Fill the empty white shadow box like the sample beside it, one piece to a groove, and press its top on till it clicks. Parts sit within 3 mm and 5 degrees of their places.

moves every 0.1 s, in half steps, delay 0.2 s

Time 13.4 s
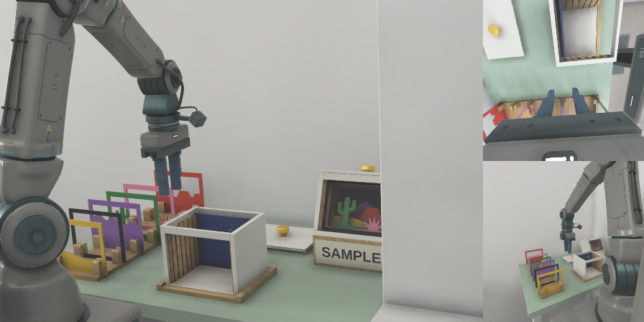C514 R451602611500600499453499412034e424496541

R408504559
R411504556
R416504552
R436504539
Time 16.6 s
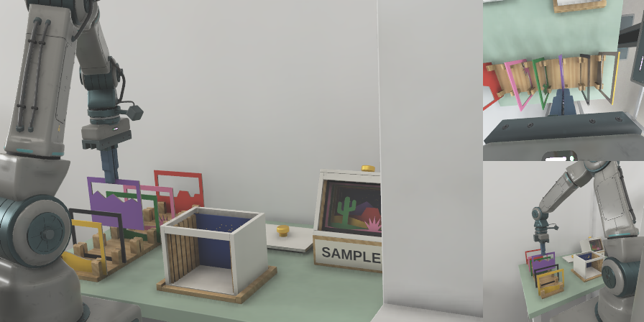C514 R422594629500600500453500412002e421497548

R581450443502500502500
R588468440502500502500
R590480436500500502500
R592492437499500504500
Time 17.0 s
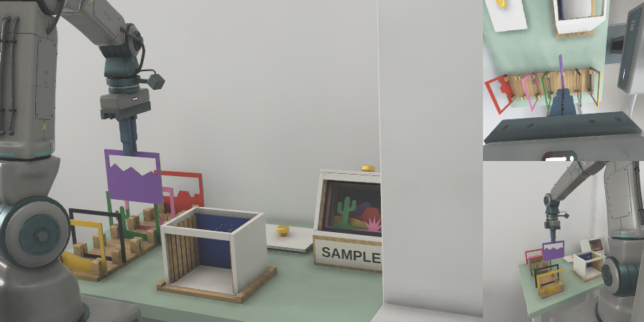C514 R436582619498600501453500412002e416494539

R592498437
R592500437502500502500
R590502436502500502500
R588504438502502502500
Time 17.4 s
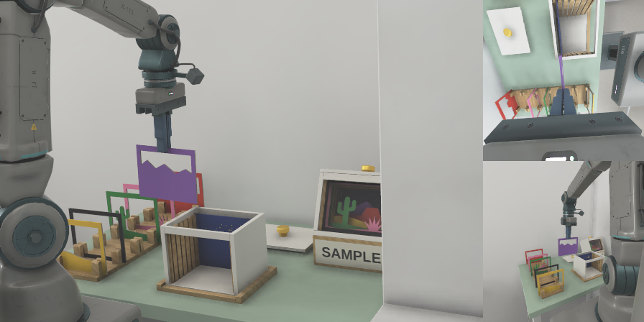C514 R458579604495600502453499412002e414493533

R583504443500502502500
R563502457
R541502472
R520500487
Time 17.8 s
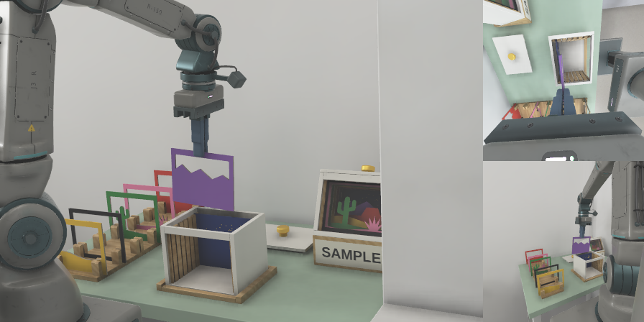C514 R476580591493600503453499412002e419494533

hold
hold
hold
R500508500502498500500
